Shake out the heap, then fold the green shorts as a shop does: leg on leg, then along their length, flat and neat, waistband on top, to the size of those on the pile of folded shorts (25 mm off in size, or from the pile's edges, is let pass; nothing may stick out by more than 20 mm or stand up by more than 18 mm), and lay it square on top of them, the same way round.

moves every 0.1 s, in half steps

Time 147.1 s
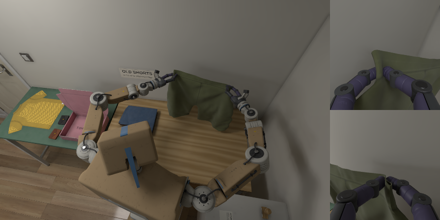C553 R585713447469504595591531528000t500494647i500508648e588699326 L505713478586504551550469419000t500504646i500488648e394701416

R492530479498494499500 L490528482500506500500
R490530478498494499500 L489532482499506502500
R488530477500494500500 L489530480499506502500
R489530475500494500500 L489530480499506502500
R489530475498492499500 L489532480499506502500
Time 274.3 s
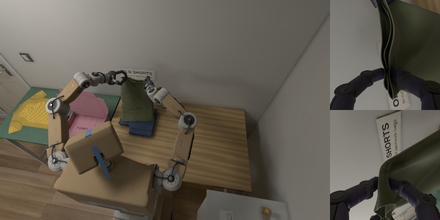C553 R454724478468539586474584452002t500488644i500506643e518706380 L421718485562552558474584452001t500513644i500495642e341697405

R493468466 L495466467497502501500
R494470464496500500500 L495470467497502501500
R496474465496502500500 L495474467497502501500
R494476464 L496478465497502501500
R494482464497500501500 L496482465497502501500
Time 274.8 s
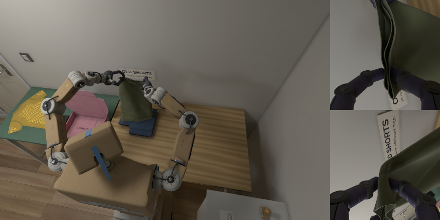C553 R452718469468541586474583451002t500488644i500506643e519701379 L419712477563554556473583451001t500513644i500495642e338693403

R495486463496500500500 L496486465
R495488463 L494490464497502501500e486492492
R495492463498502499500 L494492464496502500500e486492492
R495494463 L495492463
R495494463497500501500 L495494463
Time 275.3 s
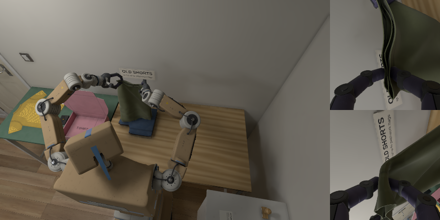C553 R451716460469542585473582449002t500488644i500506643e520698377 L417710468563555555473582449001t500513644i500495642e333691400

R495496463496500500500 L495498463497500501500
R495498463 L497498463
R494498464 L496496465
R494498464 L496496465
R495498467497500501500 L496498465
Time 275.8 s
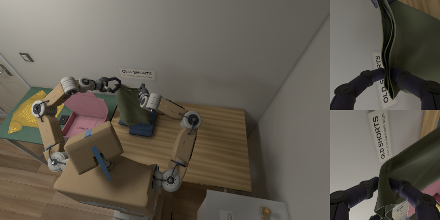C553 R449716451469544584473581448002t500488644i500507643e520696376 L416710459563556554473581448001t500513644i500495642e328691398

R496498470 L496498470497500501500
R497498472 L497498472
R498498475 L498498475
R498498479e502490495 L498498479
R499500482e503486493 L498498481
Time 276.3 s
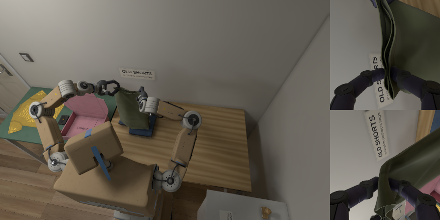C553 R448717446469544584473581447002t500488644i500507643e521694375 L415711453563557554473580447001t500513644i500495642e326691397

R500500485e503488493 L499498484
R500498487e502492495 L500498487
R501498489e502494496 L501498489
R500498491 L502498492
hold
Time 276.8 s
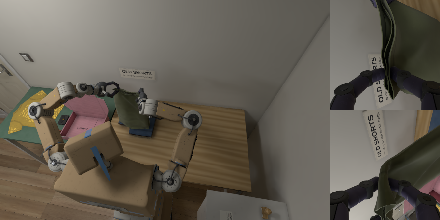C553 R447717443469544584473580447002t500488644i500507643e521691374 L414711451563557554473580447001t500513644i500495642e324691397

hold
hold
L502496495
hold
hold
hold
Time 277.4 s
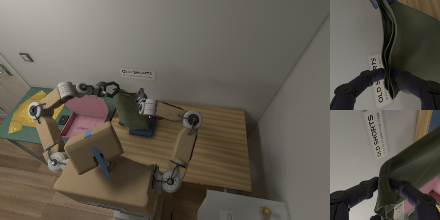C553 R447717443469545584473580447002t500488644i500507643e521691374 L414711451563557554473580447001t500513644i500495642e324691397

hold
hold
hold
hold
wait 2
R502498496
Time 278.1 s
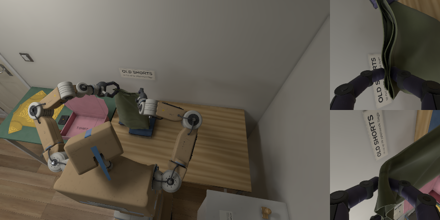C553 R447717443469545584473580447002t500488644i500507643e521691374 L414711451563557554473580447001t500513644i500495642e325691397

R503502499 L500502500
R504508502 L502506505
R504510506 L503508508500502500500
R503510508 L503508508
R505506509 L502508510
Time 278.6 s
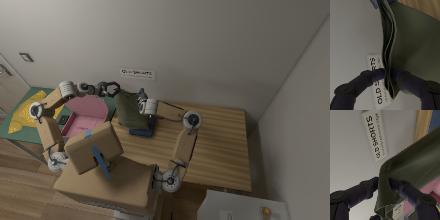C553 R448720446469545584473580447002t500488644i500507643e521693375 L415714454563557553472580447001t500513644i500495642e325693397

R506506511 L504506511
R505506513501500498500 L505506513501500498500
R504504515 L506506516
R505504518503500499500 L504506520503500499500e506504505
R506506520 L504506520
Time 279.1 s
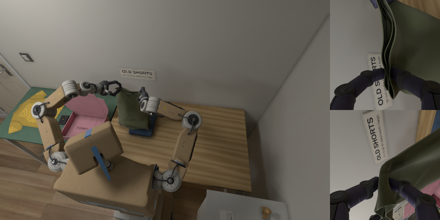C553 R449722451469544584474581448002t500488644i500507643e521696376 L416716459564556553473581448001t500513644i500495642e326695399

R508508521504500500500 L506506520504500500500
R507508523 L508508521
R507506523504500500500 L507508523503500497500
R505508522 L505508522503500497500
R505510522503500499500 L503510521504498500500
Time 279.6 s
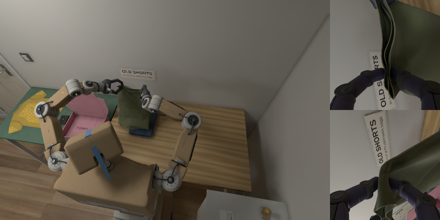C553 R450725458470542585474583450002t500488644i500507643e522700377 L417719466564554555474582450001t500513644i500495642e327697401

R506510520504498500500 L504510520504498500500
R507512519504498500500 L505512518
R508512517 L507510514503500499500
R504512515503500499500 L505512513503500499500
R503510512 L504512511503498499500
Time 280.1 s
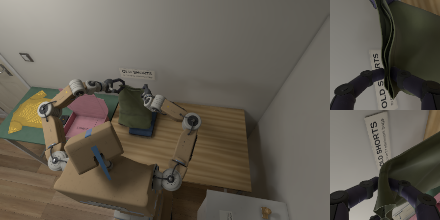C553 R451729465469541586475584452002t500488644i500507643e522705378 L418724472564552557475584451001t500513644i500495642e329701403

R502504505 L502504505503498499500
R503500499
L502496496
hold
hold
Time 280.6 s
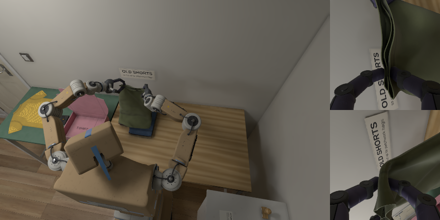C553 R452730465469540586475584452002t500488644i500507643e522705378 L418724472564552557475584452001t500513644i500495642e329701403

hold
hold
hold
hold
hold
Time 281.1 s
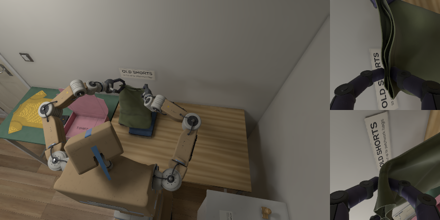C553 R452730465469540586475584452002t500488644i500507643e522705378 L418724472564552557475584452001t500513644i500495642e329701403

hold
hold
hold
hold
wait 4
R502506510503498499500 L503506508
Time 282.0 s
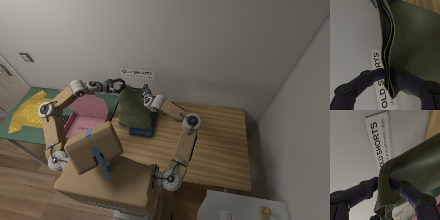C553 R452730465469540586476584452002t500488644i500507643e522705378 L418724473564551557475584452001t500513644i500495642e329701403

R505514522 L506514520503500499500
R509520528503498499500 L508520526
R507518527 L506518525503498499500
R506518525504500500500 L505518522504498500500
R506518525504500500500 L505518522
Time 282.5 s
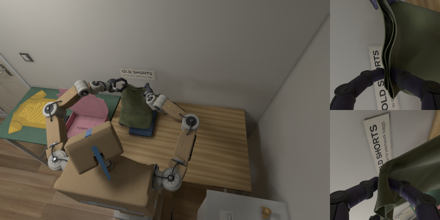C553 R453736474468539587477586454002t500488644i500507643e521710380 L420730480564550559476585454001t500513644i500495642e332705405

R506520525503498499500 L506520525503500499500
R506518525503498499500 L506520525503498497500
R506520525 L506522525
R506520525503500499500 L504520524503500499500
R506520525 L507520523503500499500
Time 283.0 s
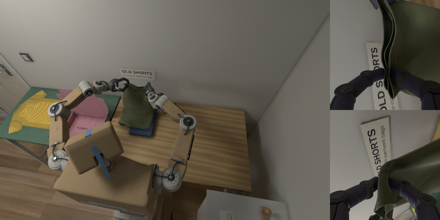C553 R454743483468538587479587455002t500488644i500507643e518715382 L421737489564548560477586455001t500513644i500495642e337710408

R506522525503500499500 L507522523e526512510
R507524523 L505524522e523508506
R508524521 L506524520503500499500
R507524519502500501500 L504524520503498499500
R505524518 L505524518
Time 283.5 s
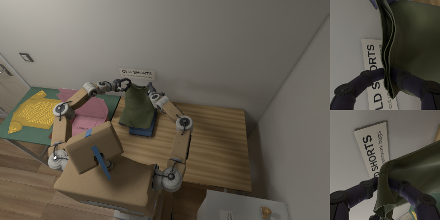C553 R456749489468537587479587455002t500488644i500507643e514719383 L423744495564547561478587456001t500513644i500495642e341713409

R505526518503500499500 L504528515
R506528516 L504528515
R506526511501498498500 L506528511501498498500
R505528509 L505528509
R504528506 L503528503
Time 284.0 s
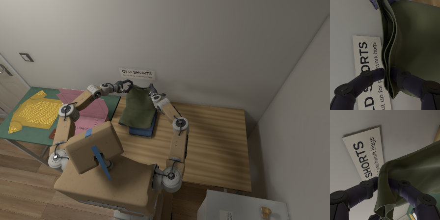C553 R457758494467537587480587455002t500488644i500507643e510724384 L424753500564547561479587455001t500513644i500495642e346718410

R503524503 L502526501
R503522497500500500500 L501524498
R502520495 L502522496498500499500
R502520492497500501500 L499520493
R500520487496500500500 L499518488497498501500
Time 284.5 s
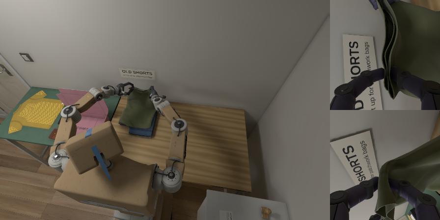C553 R457765494467538586480587454002t500488644i500507643e508728384 L424760500564547561479587454001t500513644i500495642e346722410

R498518481 L498518481497498501500
R499518478496500500500 L497518477496500500500
R498520471 L495520472494500499500
R498522466494498499500 L495522467494500499500
R497522463493498501500 L495522463496500500500
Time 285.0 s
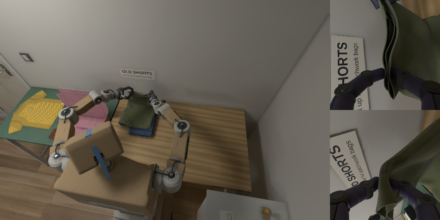C553 R456771488467542584481585450002t500488644i500507643e512730383 L422766493564550559480584450001t500513644i500495642e342725409

R496522461493498501500 L496524461493500501500
R496522461494498499500 L496524461493500501500e486506496
R496524461494498499500 L494524460494498499500e486506498
R496524461494500499500 L496524461494498499500
R495524463494498499500i500466477e508504497 L495526463
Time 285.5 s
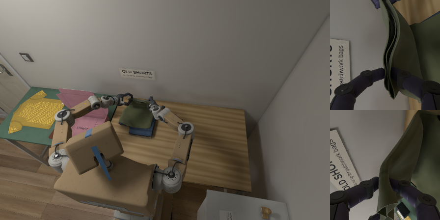C553 R454779477466548581482581445002t500488644i500507643e518732381 L421775483562554557481581445001t500513644i500495642e334729407

R497522468496498500500 L494524464496500500500
R497522468497498501500 L494526464496500500500
R496526465497498501500 L496526465
R497526468 L495526467498500499500
R497528468498498499500 L496528465
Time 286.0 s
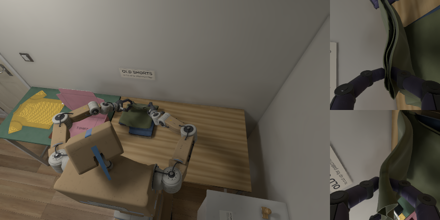C553 R453786470465549580482580443002t500488644i500507643e521735379 L419782475562555556481580443001t500513644i500495642e330732405

R495528467 L496528465500498500500
R496530465501498498500 L495530463501498498500
R497530463 L493534462
R495530463503498497500 L494534460503498497500
R495534463505498498500 L494534460505498498500
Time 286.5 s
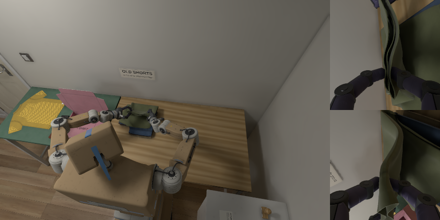C553 R451795461464549580485581444002t500488644i500507643e524740377 L417792465562553558483581444001t500513644i500495642e325739401

R496532465505498498500 L495532463505498498500
R498532466505498498500 L496534465505498498500e492524488
R497530468505500498500 L495532467505500498500
R496528470507500499500 L495530467506500496500
R495526473507498499500 L496528470506498496500
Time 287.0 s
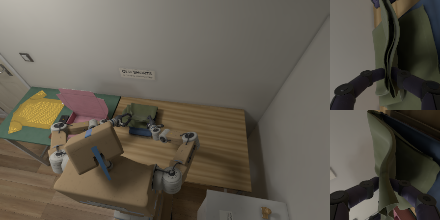C553 R450804453464545582487584447002t500488644i500507643e524747374 L416801457563549561486584447001t500513644i500495642e321746397

R497522477507498499500 L496526474506498496500
R498522479505498498500 L497524477505498498500
R499518482505500498500 L498520479507500499500
R499518484507500499500 L499518482507500499500
R499516484507498499500 L499518484505498498500
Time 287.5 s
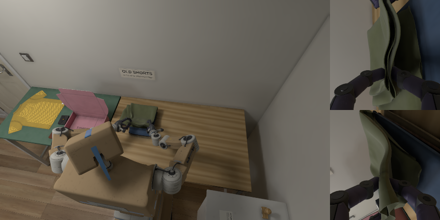C553 R450810448464542584489587452002t500488644i500507643e523752372 L415807452563545564487587452001t500513644i500495642e320752393

R500514487505498498500 L498516486506498496500
R500512487505500498500 L498514486
R500506491 L500508491504500500500
hold
R501498498 L502498496
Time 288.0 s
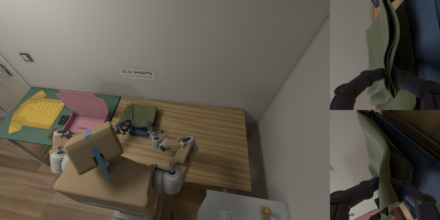C553 R449812447465540585490588454002t500488644i500507643e522755371 L415810450563542565489588454001t500513644i500495642e321756391

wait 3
L501496498
R501498498
hold
hold
R501496498
Re498492505
hold
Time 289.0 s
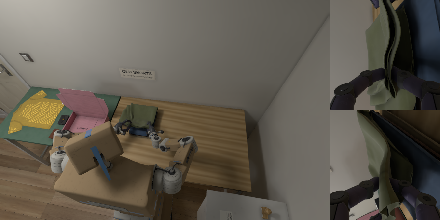C553 R449813447464540585490588454002t500488644i500507643e521754372 L415810450563542565489588454001t500513644i500495642e321756391

hold
R502504492503498499500 L502506492503498499500
R501510487506498496500 L501514487505498498500
R502514486508498497500 L502516486506498496500
R502514486508498497500 L500516485506498496500e511518494
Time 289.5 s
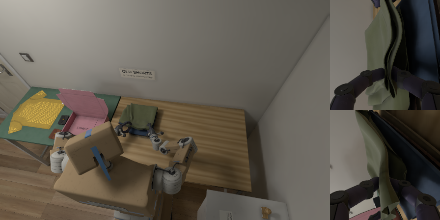C553 R449815445464537586492590458002t500488644i500507643e520756371 L415813448563539567491590457001t500513644i500495642e322760389

R501510489 L500514487505496498500
R501508489505500498500 L501510489505498498500
R500508491506500496500 L501510489506498496500
R502506492504500495500 L500510491506500496500
R501504494503500497500 L501510494504500495500
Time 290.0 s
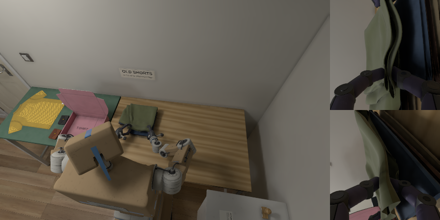C553 R449818443465534587495592462002t500488644i500507643e518760370 L415817446563533570495592461001t500512644i500495643e324765387

R501504494503500497500t500523487i500468479e495512491 L501508494503500497500t500476487i500530480
Rt500519491i500475486e499510493 Lt500481491i500524486
R502496496t500516492i500478488 Lt500483492i500521488
Rt500511496i500485493 Lt500489495i500514493
Rt500501500i500501500 Lt500499499i500498500
Rt500493502i500511503 L501496498t500507502i500487503
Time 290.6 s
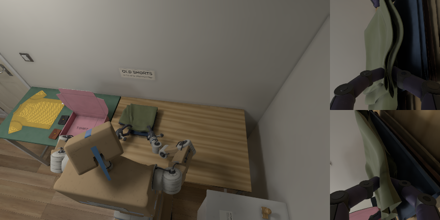C553 R449819443465534587496593463005t500487645i500509644e518761369 L415818446563532570495592462004t500513644i500493643e324765386

Rt500492502i500513503 Lt500508502i500485503
Rt500491502i500514503 Lt500508502i500486503
Rt500496501i500512502 Lt500503501i500494502
Rt500499500i500510501 Li500499501
R502500496i500509501 Lt500499500i500501500
Rt500501499i500509501
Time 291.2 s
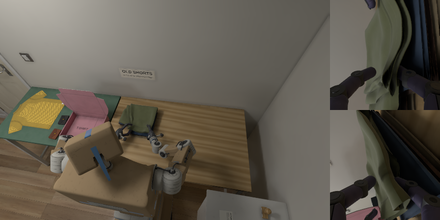C553 R449818443465534587496593462023t500479646i500519646e518761369 L415818446563532570495592462025t500521646i500479647e324765386

R502500496
Ri500509501 L502494496
R502500495t500499500i500509501 Lt500501500i500499500
R503500488i500510501 L497496492
R504500482 L493496486
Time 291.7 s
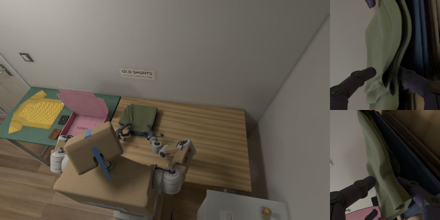C553 R449818442465534587496593463025t500479646i500521646e518761369 L414818445563532570495592462026t500522646i500479647e324765386

R504502477 L493498481
R505502476e508512486 L492498479
R505504474e510516483 L491498481
R504504471t500498500i500510501e509516484 L490498478t500502500i500498500
R505504469i500511501e508512486 L489498475
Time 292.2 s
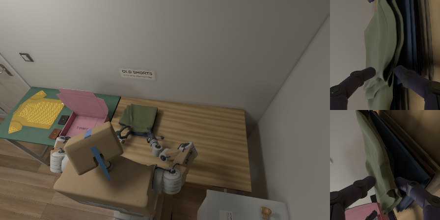C553 R450818436465534587496593462030t500478646i500524646e521763366 L411818440563532570495592462028t500523646i500478647e321765384

R507502470e508510488 L489498475
R505500469i500507501e510514483 L487498474
R505498469i500504501e513520477 L486496472
R506492468i500502501 L486492472
R505488469i500495499 L487488474
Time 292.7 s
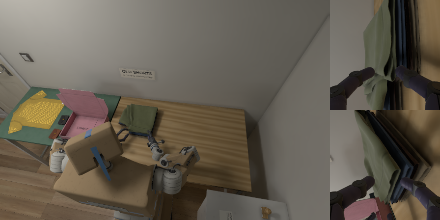C553 R451818428465534587496593462038t500477646i500531648e524766362 L408817433563532570495592462030t500524646i500477647e317765380

R506484472i500493499 L489484475501500498500
R505480476i500493499 L488480477
R505476476 L489474480
R506472478 L490472482
R505468480 L490470482
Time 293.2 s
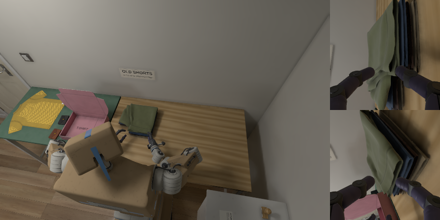C553 R453812422465534587496593462030t500477646i500524647e527766360 L405811428563532570496592462030t500524646i500477647e312763378

R504468482 L492468483
R501478487 L496478489
R502492495
hold
hold
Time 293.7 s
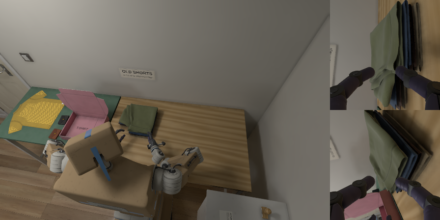C553 R453809421465534587496593462030t500477646i500523647e529765360 L404808427564532570496592462030t500524646i500477647e310762377

R499494497502498496500t500493500i500506500
R498488499502496492500t500482500i500518500
R500486500502496492500t500471500i500529500
R501486503502496492500t500472500i500529500
R499486502502494490500
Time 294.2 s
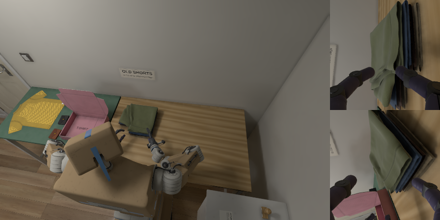C553 R452806421464536586505593464095t500444646i500555647e530762361 L404808426564532570496592462030t500524646i500477647e310762377

R499484502503494488500
R501482503503494488500e512486503
R498480504502492486500e513486500
R498478505503490484500
R499478506503490484500
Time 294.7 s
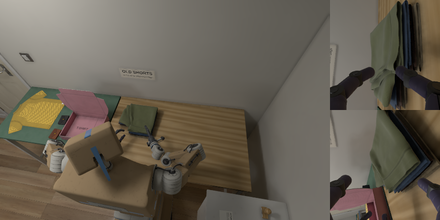C553 R452802423463538585519592467100t500441646i500558647e532759362 L404808426564532570496593462030t500524646i500477647e310761377

R498476508502490481500
R496472509504488477500
R495470511505486476500
R495470511505486476500
R496468514503486475500
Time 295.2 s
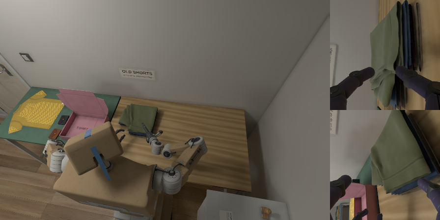C553 R451795427462543582542587474100t500441646i500558647e534749367 L404808426564532570496592462030t500524646i500477647e310761377

R494466517504486473500
R494466517504486471500
R492466518505484469500
R492464523504482467500
R494464523503482469500
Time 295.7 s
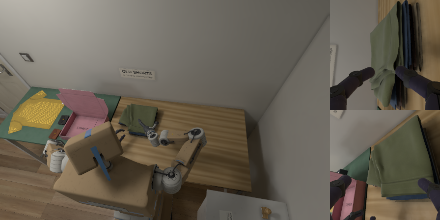C553 R448786433463549579568572486100t500441646i500558647e532735373 L404808426564532570496593462030t500524646i500477647e310761377

R493466525503484469500
R492468527504484467500
R492466527504484467500
R492466527503484469500
R491466529503484469500
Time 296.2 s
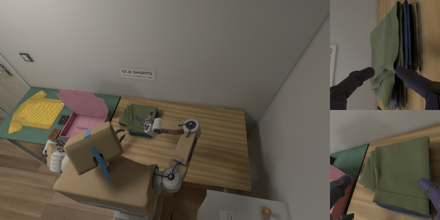C553 R446778441467556576587550501100t500441646i500558647e525722379 L404808427564532570496592462030t500524646i500477647e310762377

R491468529504486471500
R489470528504486473500
R490470526504486473500
R491472524505488476500
R491474524504488477500
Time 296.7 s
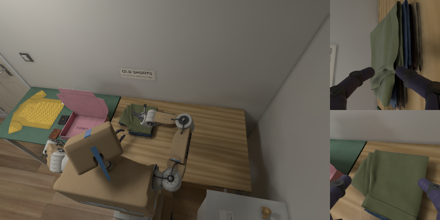C553 R443771449472561574595527514100t500441646i500558647e515711382 L404808427564532570496592462030t500524646i500477647e310762377

R494478523503490479500
R494480522505490480500
R494482517503492484500
R495482515502492486500
R496484514504492486500
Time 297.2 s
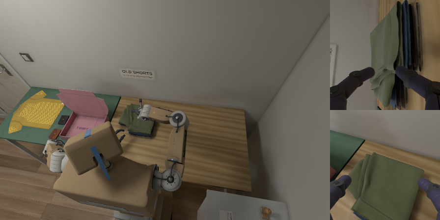C553 R441766455476563573597509524100t500441646i500558647e507705383 L404808426564532570496592462030t500524646i500477647e310762377

R496486514503494488500
R496486514502496490500
R496488509502496492500
R497488507502496492500
R498488508502496492500
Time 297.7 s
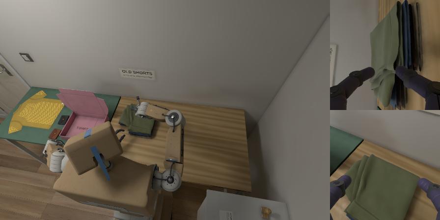C553 R440764459478564573596501528100t500441646i500558647e502703383 L404808426564532570496592462030t500524646i500477647e310762377

hold
hold
hold
hold
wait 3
R504498500t500501500i500499500 L502488501499498502500t500494500i500505500
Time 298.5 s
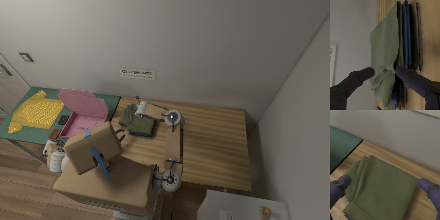C553 R440764459479564573596500528100t500441646i500558647e502703383 L404808427563532570496592462030t500524646i500477647e310762377

R508498502503502499500 L501476503498498504500
R509498504504504500500 L502470505498498504500t500494500i500505500e498484514
R509498504 L503468508498496504500t500494500i500505500e499482517
R513500506502504501500 L504464511498496505500t500494500i500505500
R514500508504506502500 L507458514499496506500t500494500i500505500
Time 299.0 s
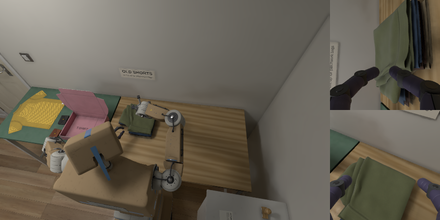C553 R442764462481563576597499525098t500442646i500557647e502704383 L404800429560536572493591460012t500513646i500485647e309758380

R516500509504508502500 L506452520497494507500t500494500i500506500
R517498512504508500500 L508446526496492509500t500494500i500506500
R518500513506510501500 L512444532496494509500t500494500i500506500
R521500516506510501500 L518442537495494511500i500506500
R523500517506510501500 L522444543495492511500t500499499i500503499
